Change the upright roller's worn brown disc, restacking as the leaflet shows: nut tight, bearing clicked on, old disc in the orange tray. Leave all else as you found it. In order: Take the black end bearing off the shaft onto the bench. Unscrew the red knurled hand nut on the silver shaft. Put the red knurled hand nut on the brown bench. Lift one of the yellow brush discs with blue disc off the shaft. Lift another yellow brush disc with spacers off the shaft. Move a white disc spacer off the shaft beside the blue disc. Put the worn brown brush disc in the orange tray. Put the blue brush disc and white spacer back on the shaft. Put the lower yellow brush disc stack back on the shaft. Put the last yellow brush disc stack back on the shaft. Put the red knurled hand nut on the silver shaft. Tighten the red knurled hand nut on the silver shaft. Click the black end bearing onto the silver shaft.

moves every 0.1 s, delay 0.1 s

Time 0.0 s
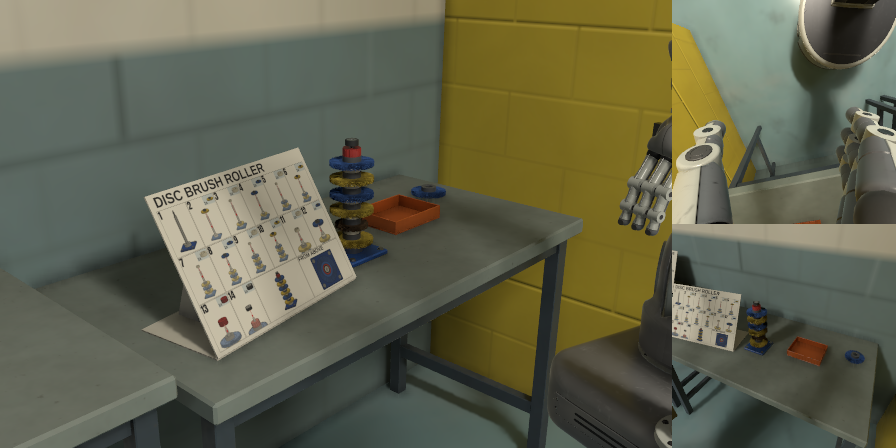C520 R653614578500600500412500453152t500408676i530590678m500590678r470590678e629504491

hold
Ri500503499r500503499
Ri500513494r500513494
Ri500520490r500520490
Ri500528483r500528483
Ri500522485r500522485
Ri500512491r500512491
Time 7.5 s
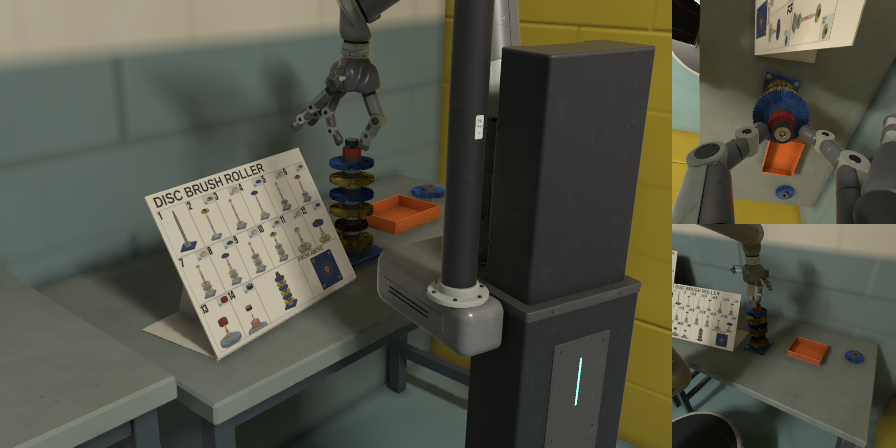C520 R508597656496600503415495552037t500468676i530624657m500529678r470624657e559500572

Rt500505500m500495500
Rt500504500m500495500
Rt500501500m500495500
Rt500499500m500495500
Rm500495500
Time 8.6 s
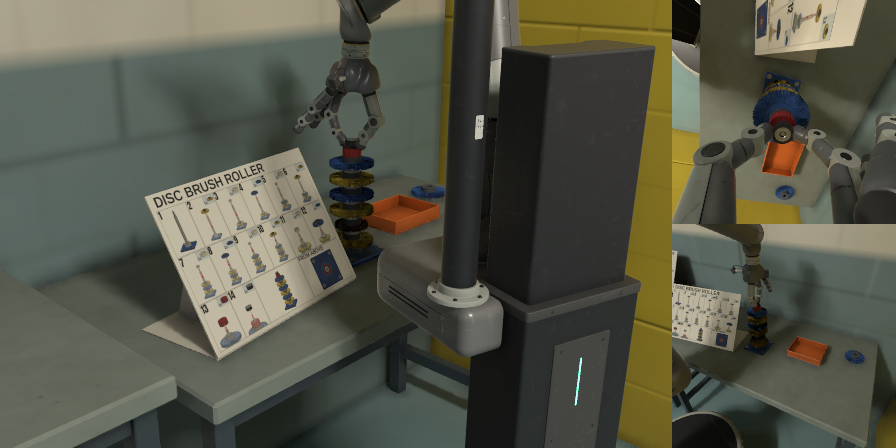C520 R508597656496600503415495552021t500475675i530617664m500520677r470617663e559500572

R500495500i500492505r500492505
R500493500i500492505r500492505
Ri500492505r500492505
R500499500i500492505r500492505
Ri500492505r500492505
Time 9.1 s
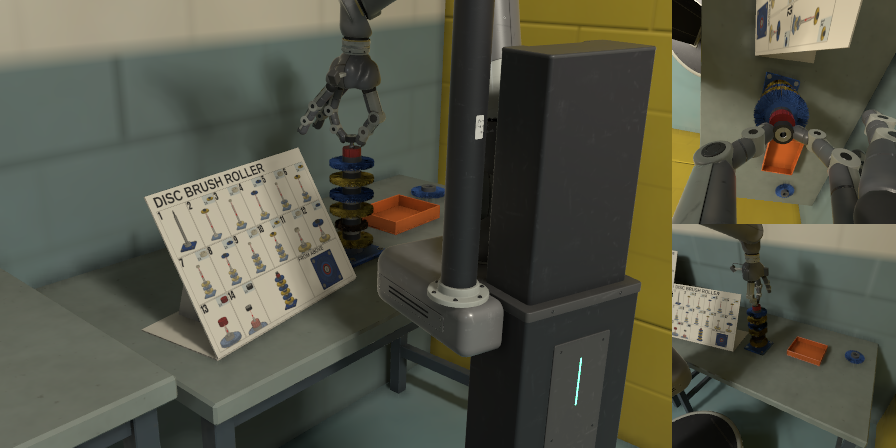C520 R508596656496600503415495552021t500475675i530605671m500520677r470605671e559500571

hold
hold
R500497500t500525490m500463481
R500493500t500520493m500470486
R501486502t500517494m500474489
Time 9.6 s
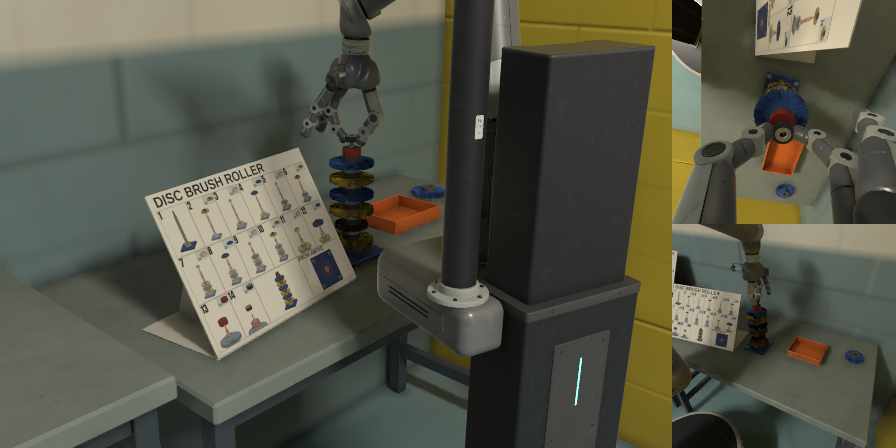C520 R508595656496600503415495552021t500475675i530598676m500520677r470598676e559500571

R502483507500501500500t500515495m500477490
R505494522499502500500t500514496m500480492
R507510536499503500500t500512496i500500499m500481493
R506526543499505499500m500482493r500500499
R501534540500505499500t500511497i500499500m500484494
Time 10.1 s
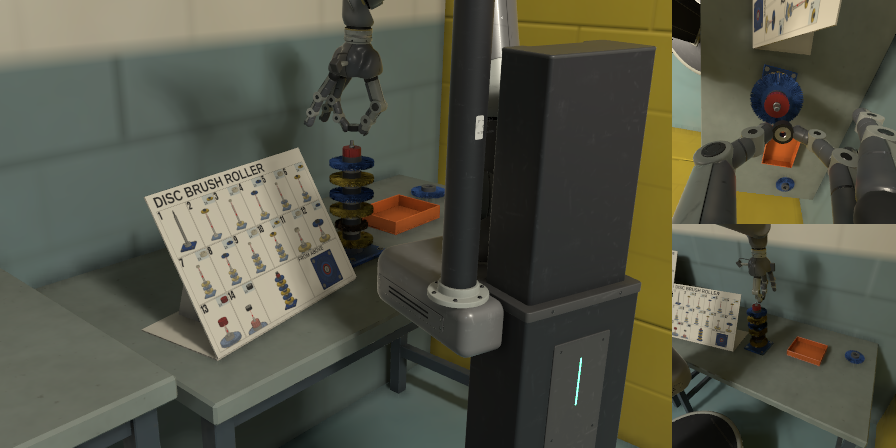C520 R510593667496600502417496556022t500474676i530597675m500520678r470598676e558504583

R497539535500505499500i500497501r500499500
R495542532500506499500r500497501
R493544530501506500500t500511497m500485495
R491545527501505500500
R490547524500505499500t500510497
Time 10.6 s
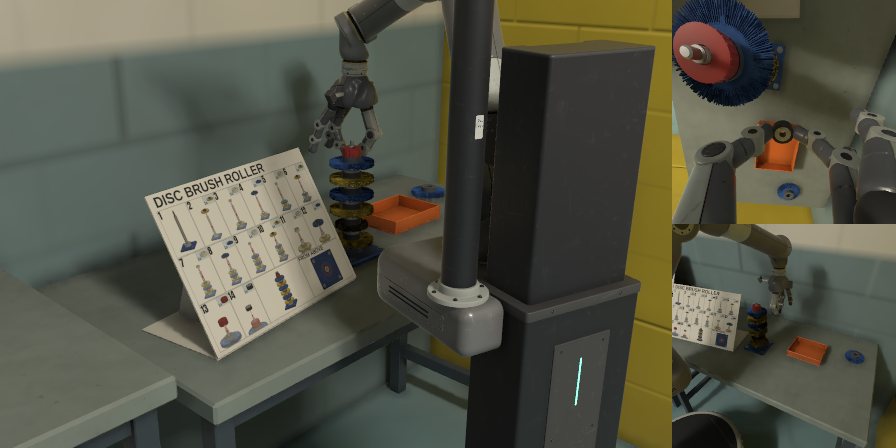C520 R508616685498600501423498564023t500474676i530595676m500520678r470595676e554515605

R489548522500505499500m500485494
R489549519501505500500
R489549516501505500500e491528527
R491548512501504500500
R494545508501503500500
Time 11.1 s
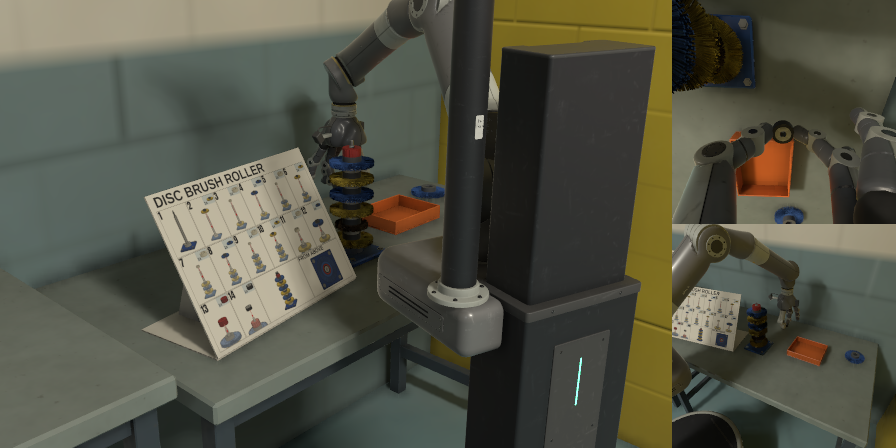C520 R503642696500600499430501571023t500474676i530595676m500520678r470595676e547531621

R497537503
R499530500501501501500
R499521499
R500512500
R499505500
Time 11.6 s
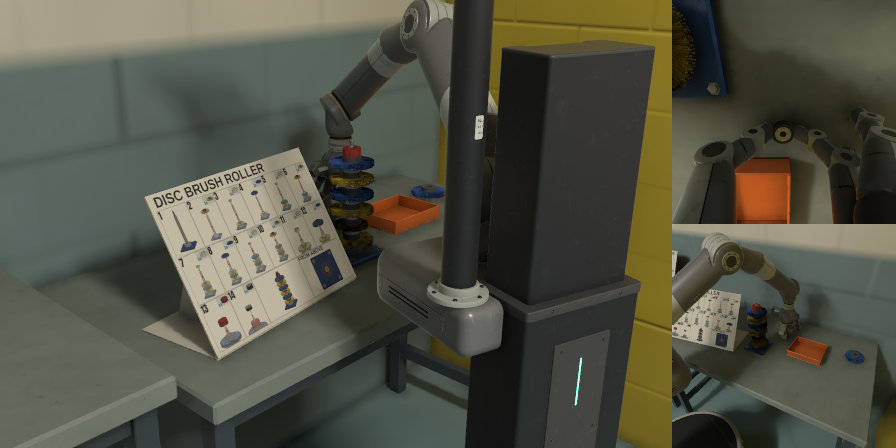C520 R502659698500600500432500573023t500474676i530595676m500520678r470595676e545538626

hold
R500501499
hold
Rt500507498m500489496
Rt500502499m500496499
R500500500t500499500m500501500
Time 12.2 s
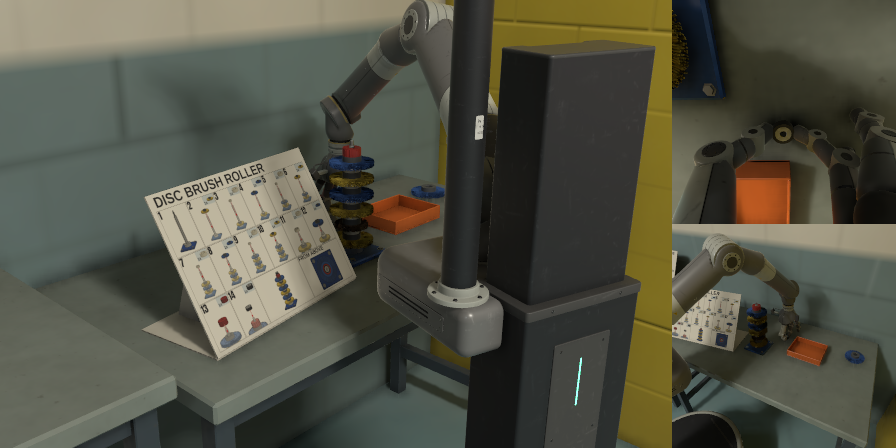C520 R502660698500600500432500573023t500475676i530595676m500521678r470595676e545538626

Rt500497500m500502500
Rt500496500m500503500
Rt500495500m500503500
R500499499t500488500i500514493m500512500r500514493
R500493499t500487500i500520489m500511500r500520489
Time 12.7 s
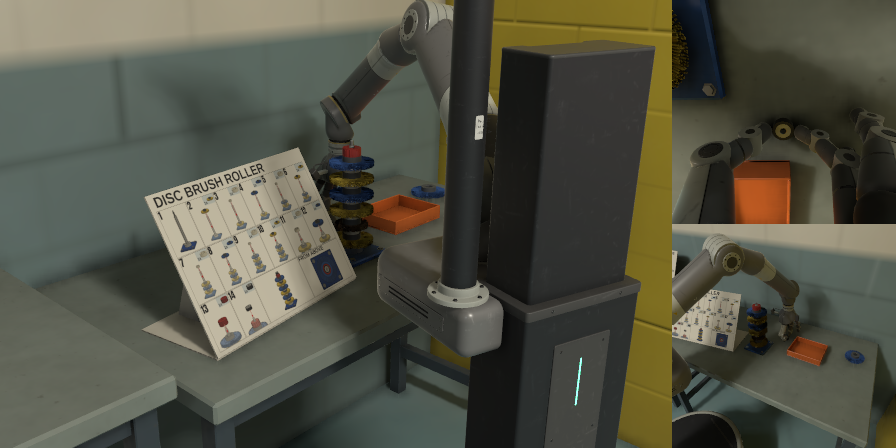C520 R502660698500600500432500573035t500468676i530597675m500527678r470597675e545538626

R500484500500502500500t500493500i500522486m500508500r500522486
R500472500500512500500t500499500i500516489r500516489
R501463499500525500500i500511491r500511491
R504460498500535500500t500502500i500507495r500507495
R507461496499540500500
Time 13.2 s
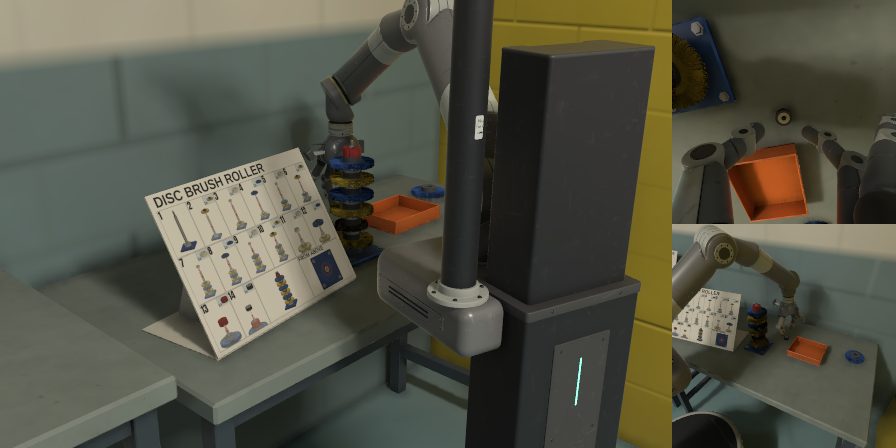C520 R502644697499600501460499592049t500462676i530622660m500535678r470622660e545530619

R508464495499542500500i500503497r500503497
R509466493499542499500
R509468491499542499500
R510469490500542500500
R511471489500542500500
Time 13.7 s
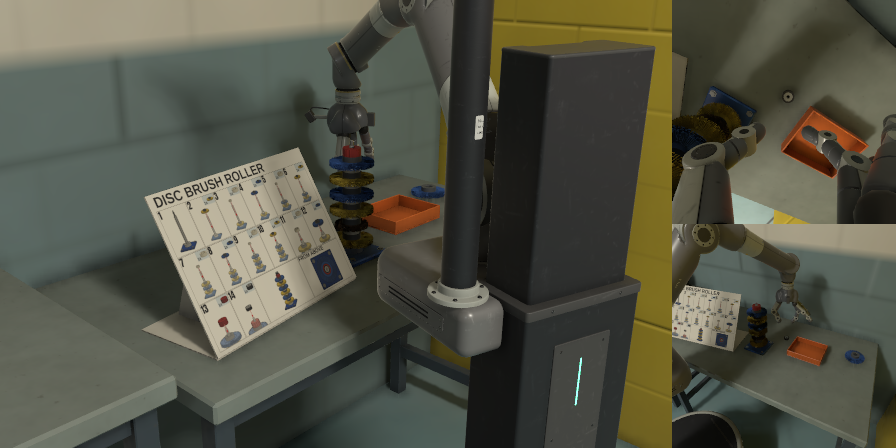C520 R507625693500600501540500592048t500463676i530624657m500535678r470624657e543520608

R511472487499542500500
R510473486499542500500e503485480
R510474484500542499500e504485479
R509475482500542499500
R507476480499542500500
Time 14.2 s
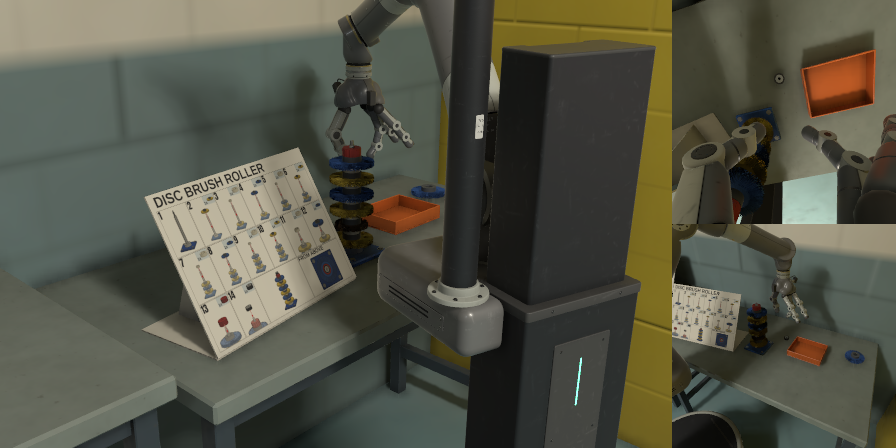C520 R513610684500600501594500534048t500463676i530624657m500535678r470624657e545511595

R506476479499542500500
R505476478499542500500
R502477475500542499500
R500479473499542499500
R496480471499542500500
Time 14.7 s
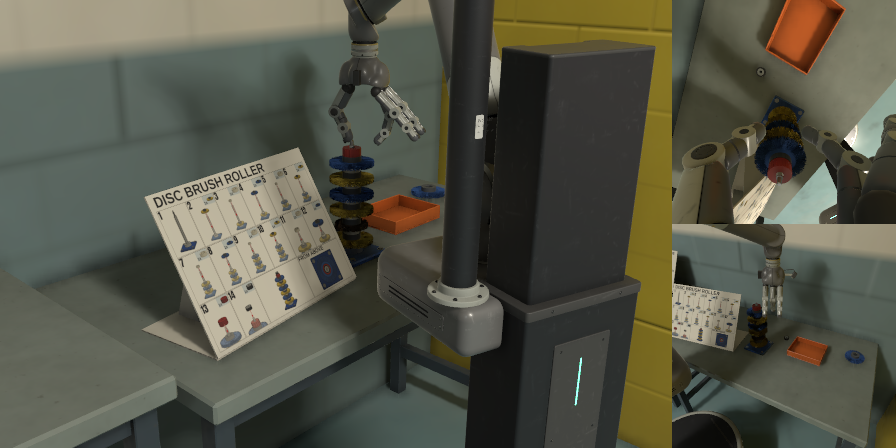C520 R515597671500600501589500454048t500463676i530624657m500535678r470624657e547504581

R493481470499542500500
R487484468499540499500
R484491469499537499500
R487507479500526499500
R494520490500513500500
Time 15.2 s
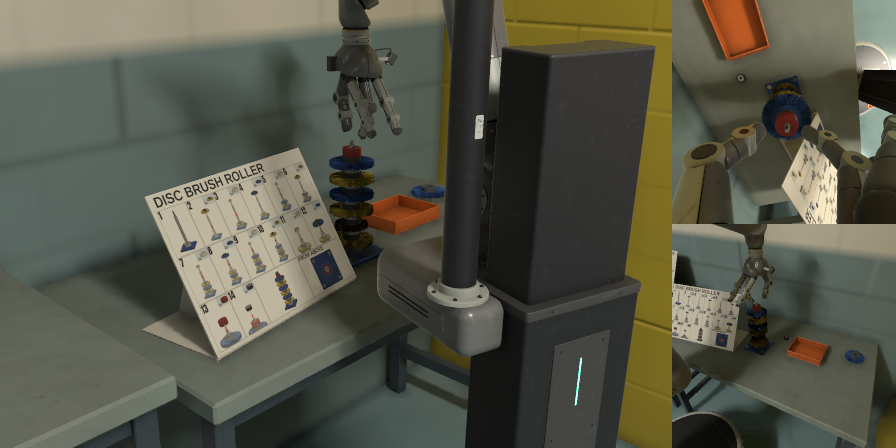C520 R509592656500600501539501408048t500463676i530625657m500535678r470625657e550500569

R498522497499505500500
R499518500
R500513500
R500510500
R500505500
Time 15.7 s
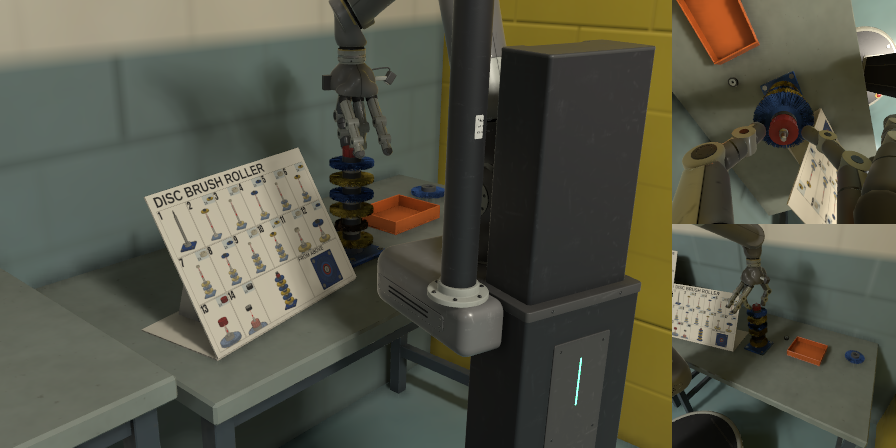C520 R508602655500600500534500406048t500463676i530625657m500535678r470625657e549501571

R500502500
hold
hold
Rt500504500m500495500
Rt500505500m500494500
Rt500505500
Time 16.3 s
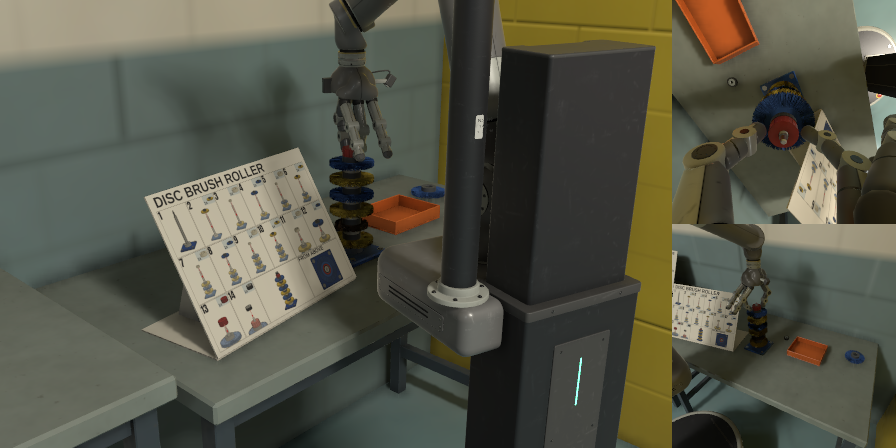C520 R508602655500600500535500406043t500465676i530625657m500531678r470625657e549501571

Rt500505500m500494500
Rt500505500m500494500
Rt500505500m500494500
Rt500505499m500492498
Rt500516495i500494505m500474490r500494505
Rt500527489i500493506m500459479r500493506
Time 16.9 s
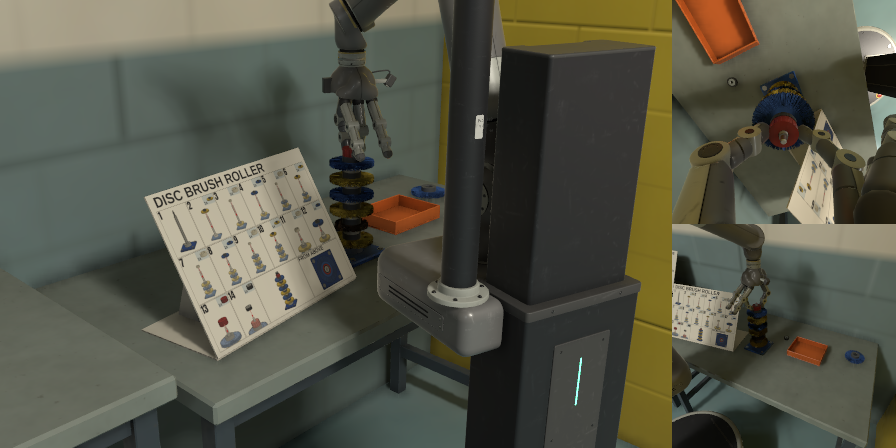C520 R508602655500600500535500406032t500470676i530624658m500526679r470624658e549501571

Rt500530486i500492506m500455475r500492506
R500499500500498500500t500531486i500492506m500454475r500492506
R500499500500486500500t500531487i500492506r500492506
R500499500500473500500t500530487i500492505r500492505
R500499500500462500500i500492505r500492505
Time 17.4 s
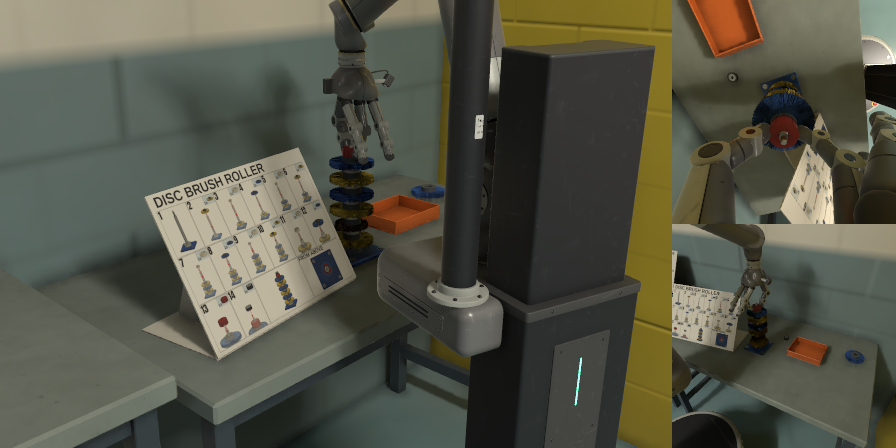C520 R508602655501600500554499416030t500472675i530611667m500525678r470611667e549501571

R501499500500454501500i500492505r500492505
R501499501500451501500i500492505r500492505
R501499501500451500500i500492505r500492505
R500499501501451500500i500492504r500492504
R500499501501452501500
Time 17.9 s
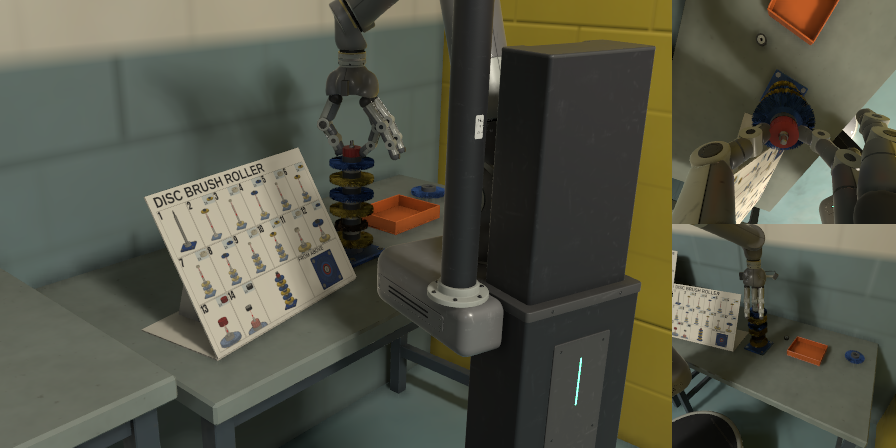C520 R508602655500600500600500491030t500472675i530599675m500525678r470599675e550501572

R500499501500452500500
R500499501500451500500i500498501r500498501
R500499501500451500500
R500499501500451500500
R500499501500451500500
